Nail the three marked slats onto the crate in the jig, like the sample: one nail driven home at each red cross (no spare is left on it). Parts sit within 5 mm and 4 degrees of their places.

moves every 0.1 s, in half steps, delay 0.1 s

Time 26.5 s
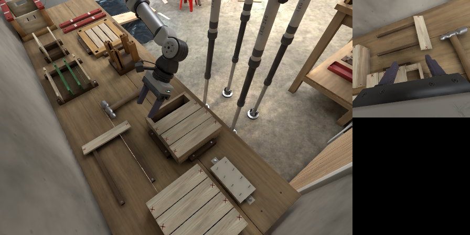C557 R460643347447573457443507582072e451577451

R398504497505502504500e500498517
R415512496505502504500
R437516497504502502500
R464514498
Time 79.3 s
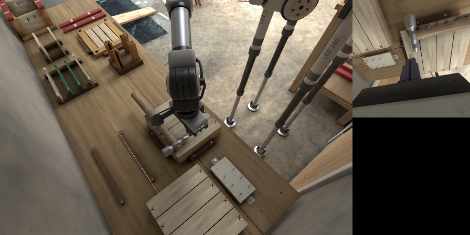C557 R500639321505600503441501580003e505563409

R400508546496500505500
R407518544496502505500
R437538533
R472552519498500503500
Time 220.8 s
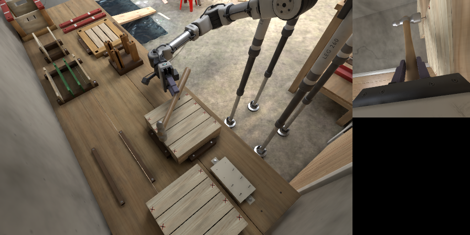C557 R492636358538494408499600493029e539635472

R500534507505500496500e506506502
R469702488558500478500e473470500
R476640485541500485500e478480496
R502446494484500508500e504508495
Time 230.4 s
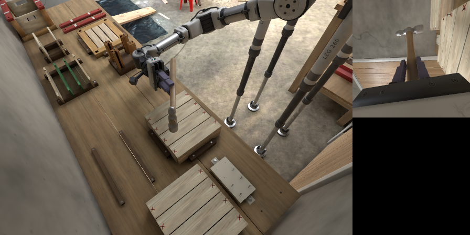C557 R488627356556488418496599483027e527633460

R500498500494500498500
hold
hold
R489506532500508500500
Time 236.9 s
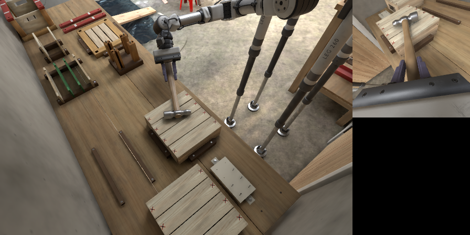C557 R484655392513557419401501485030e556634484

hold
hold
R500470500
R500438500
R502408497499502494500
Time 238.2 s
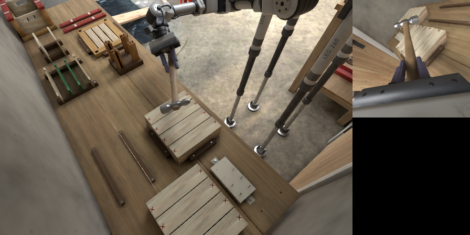C557 R488634386528545415409539491029e547625485

R512490477486506461500
R511490478489506460500
R511490478489506460500
R511488478489506460500
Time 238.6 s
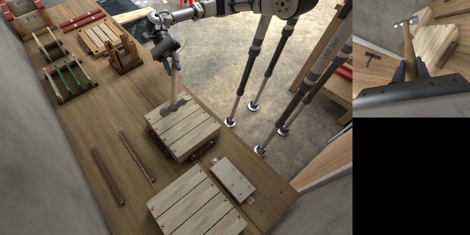C557 R490633381534532412423563493029e546628482

R512488477488506462500
R512488477489506460500
R509488477489506460500
R508488479488506462500
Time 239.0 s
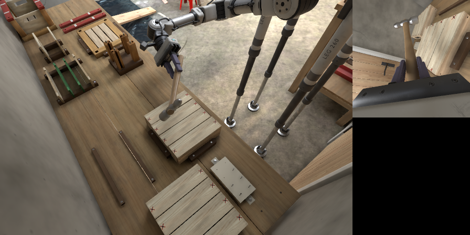C557 R492631376537517409444582493029e546631481

R509488477488506462500
R511488478489506460500
R508488479489506460500
R508490479488506462500
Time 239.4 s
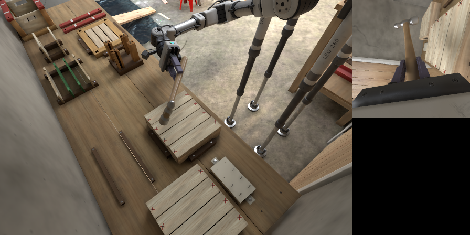C557 R494629372535503407468594491029e547634479

R508490479490506463500
R508490481489504467500
R505490486491504474500
R503494492493502485500
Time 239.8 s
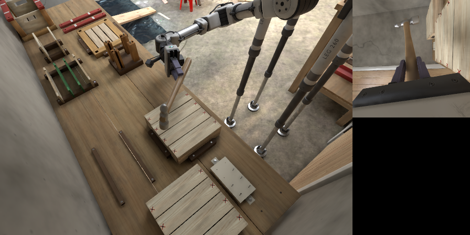C557 R496628368531491405493599488029e550638478

hold
hold
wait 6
R501494498
hold
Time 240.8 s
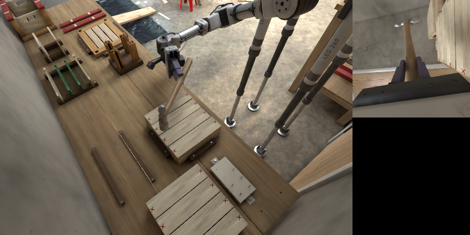C557 R496628367530489405497599488029e551639478

hold
hold
R506448505473502507500
R506430505464504509500
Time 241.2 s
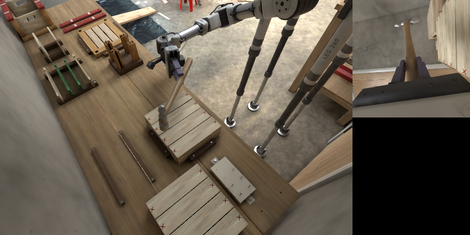C557 R496627367530489405497599487029e550639478

R488560489509504494500
R468702477561502477500
R476632482541500485500
R502448497483500507500
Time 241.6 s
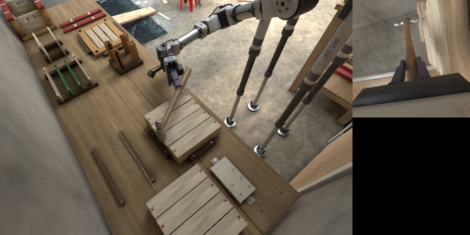C557 R493644364527500404503600501031e550639477

R525346510454502519500
R528352523452500519500
R498530506504500498500
R470690483555500478500e459446515
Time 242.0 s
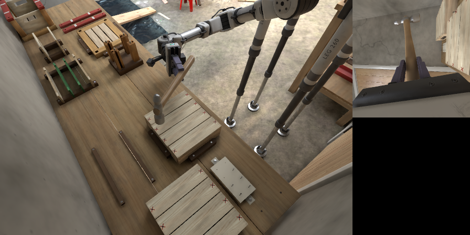C557 R496620367528479406493597476030e552643476

R476630482541500485500e469458512
R505448496483500507500e504508495
R525346510453500518500e529538491
R525354523450500518500e531540488
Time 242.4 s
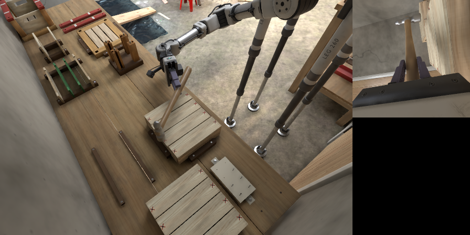C557 R494633364527491404499600491030e548638477

R498530506504500498500e506504499
R471690482557500479500e465460507
R477630481541500485500e472472505
R502456494485500507500e505512494
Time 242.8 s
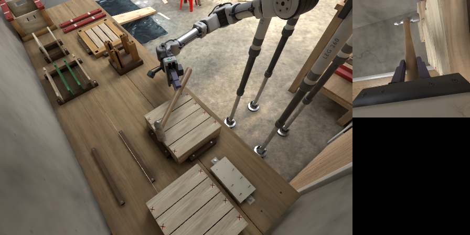C557 R492644364528501404503600501031e548638477

R514396501470502511500e518522496
R511420505473500510500e515522493
R505468504e510522490
Re505512494
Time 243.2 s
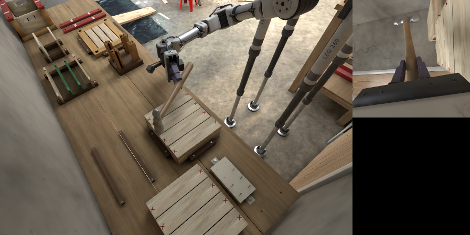C557 R494629364528487405497599485029e549640477

Re504508495
R500496500e504508495
Re504508495
Re504508495
Re504508495
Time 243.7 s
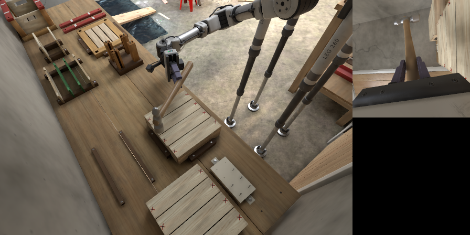C557 R494628364528487405497599486029e549640477

Re504508495
Re504510495
hold
R503488502492500504500
R513444512477496511500
R520428520471492516500
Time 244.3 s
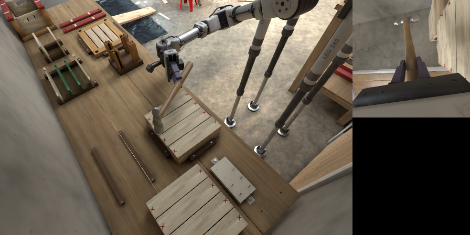C557 R494628364528486405497599485029e550640476

R496560502516492499500
R467700481562496478500
R473632483541500485500
R505448496481500509500
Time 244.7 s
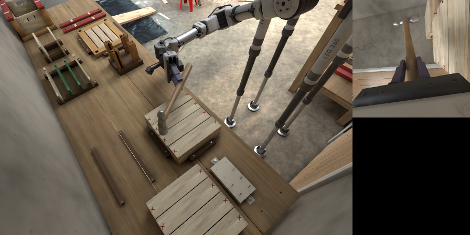C557 R493639364532497405499600497029e546638476

R527346510453502518500
R529352521450500518500
R498530506502500497500
R466690485555500478500
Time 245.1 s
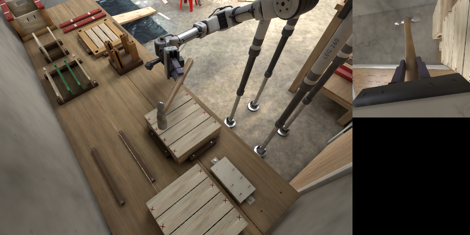C557 R496622365533482407492597478029e549642475

R474630484541500485500
R505448496484500508500
R529344508453502518500
R529354521450500518500
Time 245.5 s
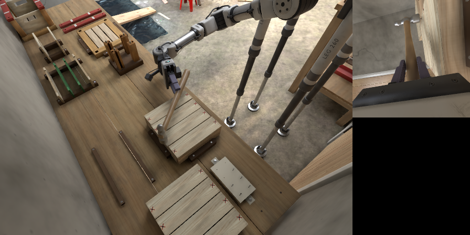C557 R493638363532496405498600495030e546639475

R496532505504500495500
R466692485558500478500
R476630482541500485500
R505448496483500507500
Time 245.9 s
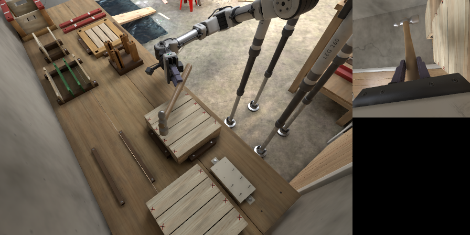C557 R493640364532497405499600496029e547639475

R527344510451502517500
R528352523450500518500
R498530506504500498500
R467692484557500479500e460452511
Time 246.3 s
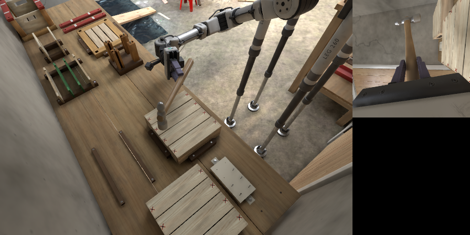C557 R496622365533481407492597478029e550643474

R473632483539500484500e467462508
R501456496485500507500e500504497
R516396499469502512500e520520497
R514420505473500510500e516520494
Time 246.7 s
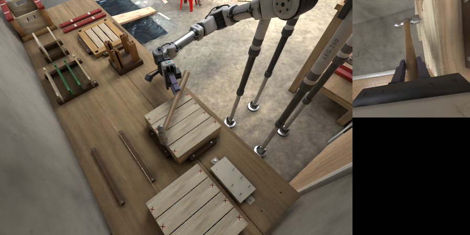C557 R493639362532496405499600495030e545638475

R506468502e510518493
Re504510495
R500496500e504508495
Re504508495
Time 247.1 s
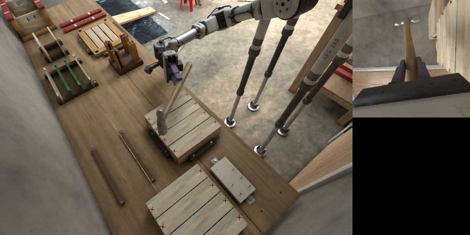C557 R494629363532488406495599485029e547640475

hold
hold
hold
R502474501494498508500
R502454504493494517500
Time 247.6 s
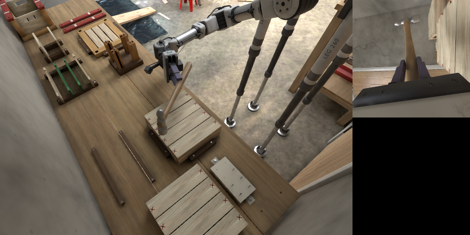C557 R494629363532488406495599485029e547640475

R504460505490492527500
R504484508491490533500
R503498510491488536500
R503500510491488536500
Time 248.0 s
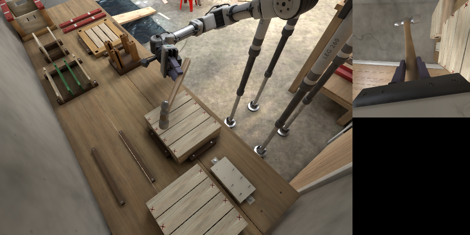C557 R495623364539491408480596482029e543637474

R503500510490488537500
R504500508490488537500
R501500508492488539500
R501500508491488536500
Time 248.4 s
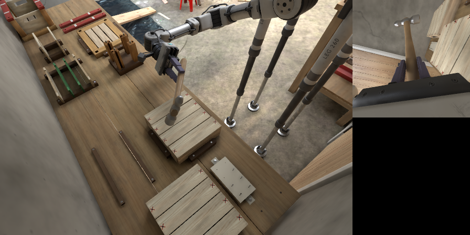C557 R496624366549499413458587476029e539636472

R503502510491486536500
R501502508491488536500
R501502508491488536500
R501500508491488536500
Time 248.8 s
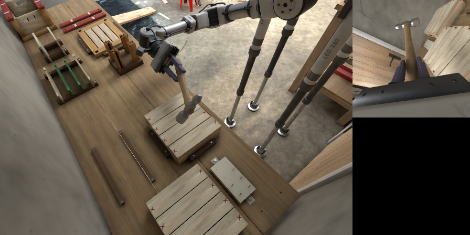C557 R496625368556511418439573468029e535633470

R501500508491488533500
R499502509491490533500
R499502509491490533500
R499500509490488535500
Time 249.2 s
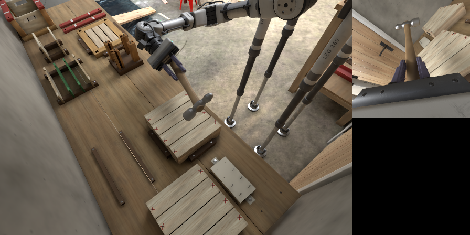C557 R496626370558523422426554461029e533630469

R499500509490488535500
R499502509491488533500
R499502509491488533500
R499500509491488533500
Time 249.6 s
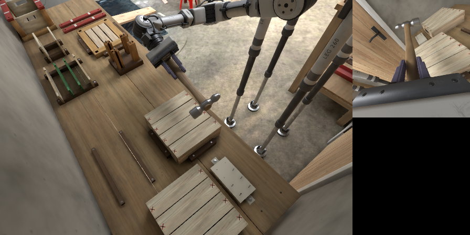C557 R495627372558536427419533452029e531628469

R499500509491488533500
R499502509491488533500
R497510508491488533500
R497526508491488530500
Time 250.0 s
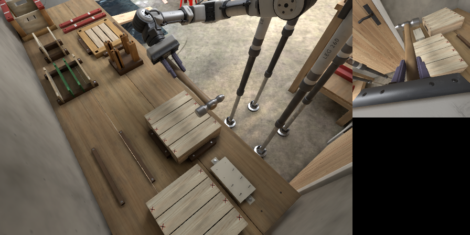C557 R495628373554548431418510443029e531627470

R498558506492492521500
R498586503493496510500
R500590500
R500572500
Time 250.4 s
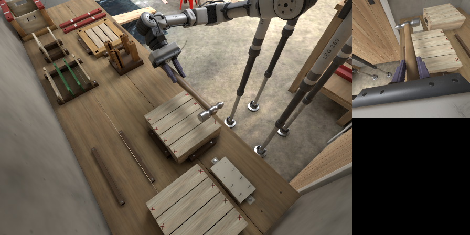C557 R494639375549555432421494438029e534632470

R500540500
R500512500496500499500
hold
hold
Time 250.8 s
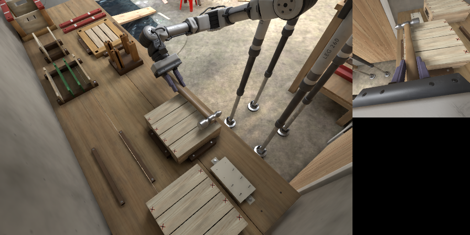C557 R494649374549555432422493438029e537636469

hold
hold
R501508498495498494500
R501518498493498490500
R501520498
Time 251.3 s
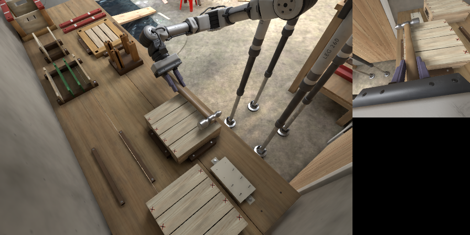C557 R494650374549555432422493438029e537637468

R500512500500502497517
hold
R502500501
hold
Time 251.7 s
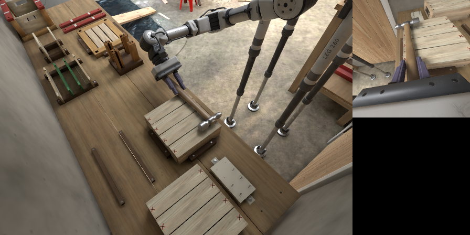C557 R494653374550554432422495438036e537638468

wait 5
R498502499
hold
hold
hold
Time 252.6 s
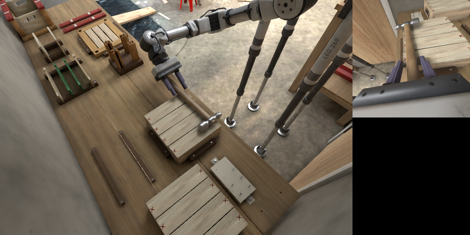C557 R494653374550553432421495438046e537638467

R500470500
R502442497500498500470
R510440483501490508500
R522460466502482514500
